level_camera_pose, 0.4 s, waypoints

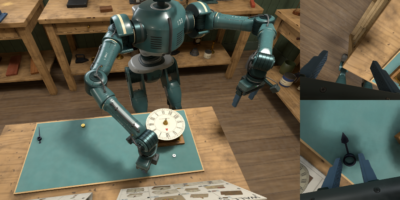R -5 806 368, -1 100 1, 38 0 92, 35. L 424 638 601, 0 100 0, -89 0 -46, 90. Base. Camera 1632, 1 73 68, 100 -1 0
R499701342499600501538500592035 L606660400500600500411500454090 B500500500

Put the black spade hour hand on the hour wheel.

R499702342499600500538500592000
